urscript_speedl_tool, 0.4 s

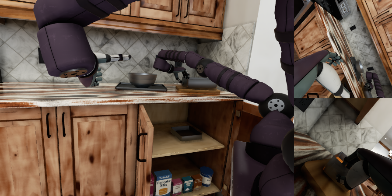R 283 140 1269, 55 81 20, 75 -58 32, 0, tips 18 32 140, 22 47 141, 4 43 140, -12 42 136, -28 48 120. L -110 18 549, 52 -1 85, 79 -37 -49, 114, tips 15 24 137, 21 -109 141, 4 -109 141, -13 -110 136, -28 -111 118. Camera 610, 1 21 98, 100 -5 0

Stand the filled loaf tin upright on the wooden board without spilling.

speedl(in_tool([0.001, -0.014, 0.019, 0.00, 0.00, 0.00]), a=5) # right
rq_move(255) # right
set_thumb([0.000, 0.000, 0.000]) # right
set_index([0.000, 0.000, 0.000]) # right
set_middle([0.000, 0.000, 0.000]) # right
set_ring([0.000, 0.000, 0.000]) # right
set_little([0.000, 0.000, 0.000]) # right
speedl(in_tool([0.000, 0.000, 0.000, 0.00, 0.00, 0.00]), a=5) # left
rq_move(0) # left
set_thumb([0.000, 0.000, 0.000]) # left
set_index([0.000, 0.000, 0.000]) # left
set_middle([0.000, 0.000, 0.000]) # left
set_ring([0.000, 0.000, 0.000]) # left
set_little([0.000, 0.000, 0.000]) # left
